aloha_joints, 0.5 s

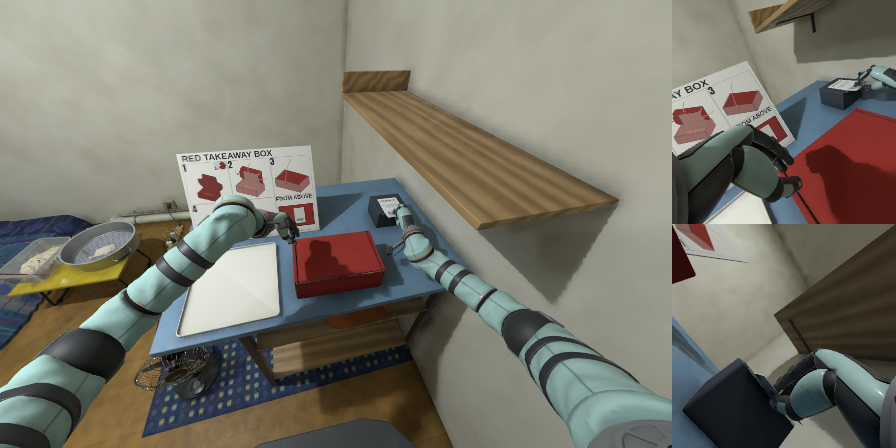R joints 36 40 -34 66 -61 -32 125, 695 -350 881, 82 -14 -56, 57 0 82, 0, tips 13 33 104, 18 45 106, 3 45 105. L joints 56 27 -37 92 66 -81 76, 569 6 948, -7 -42 -90, -99 17 0, 15, tips 13 -26 104, 18 -53 105, 4 -54 105. Torso joints 255. Base. Head -11 36. Camera 138 -17 1387, 72 -15 -68, -19 -98 2
[0.980, 0.477, -0.648, 1.603, 1.155, -1.411, 1.326, 0.18, 0.013, -0.026, 0.104, 0.018, -0.053, 0.105, 0.004, -0.054, 0.105, 0.636, 0.701, -0.586, 1.158, -1.067, -0.558, 2.188, 0.00, 0.013, 0.033, 0.104, 0.018, 0.045, 0.106, 0.003, 0.045, 0.105, 0.255, 0.000, 0.000, 0.000, -0.188, 0.630]

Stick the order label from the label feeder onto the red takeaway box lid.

[0.979, 0.477, -0.648, 1.607, 1.154, -1.413, 1.329, 0.15, 0.013, -0.026, 0.104, 0.017, -0.052, 0.105, 0.004, -0.052, 0.105, 0.580, 0.800, -0.560, 1.418, -0.719, -0.636, 1.898, 0.00, 0.014, 0.043, 0.100, 0.017, 0.034, 0.102, 0.004, 0.040, 0.103, 0.255, 0.000, 0.000, 0.000, -0.187, 0.630]
